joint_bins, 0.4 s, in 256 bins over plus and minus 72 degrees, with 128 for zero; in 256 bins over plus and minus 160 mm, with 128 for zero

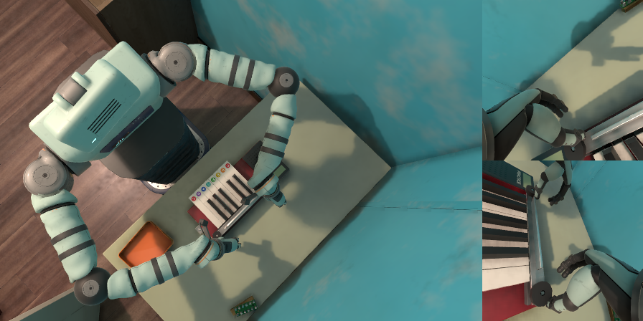R joints 97 45 -87 92 94 -63 51, 564 -47 57, -16 -13 -98, 75 62 -21, 41, tips 9 10 104, 20 64 105, 5 65 106. L joints 84 58 -74 102 86 -90 107, 568 169 58, -20 -5 -98, -95 -22 21, 40, tips 22 -12 105, 20 -64 105, 5 -64 105. Torso joints 164. Base. Camera 499 70 1208, -8 10 -99, 71 71 1

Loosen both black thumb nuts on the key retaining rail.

132 126 124 132 122 122 158 105 131 130 129 128 128 128 128 128 128 124 134 131 136 126 136 109 99 125 127 127 128 128 128 128 128 128 128 128 128 128
